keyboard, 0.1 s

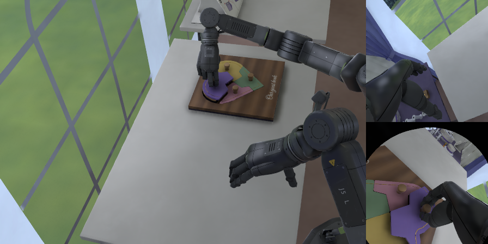R 14 1050 1158, 0 100 -3, -13 -3 -99, 9, tips 15 32 125, 24 57 126, 6 56 126, -10 42 58, -22 41 52. L 101 762 529, 0 100 0, 96 0 -27, 96, tips 15 12 123, 21 -106 124, 4 -106 125, -13 -107 122, -28 -104 102. Base. Camera 1905, -7 73 68, 100 9 0

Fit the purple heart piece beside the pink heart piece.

R> f2 x9
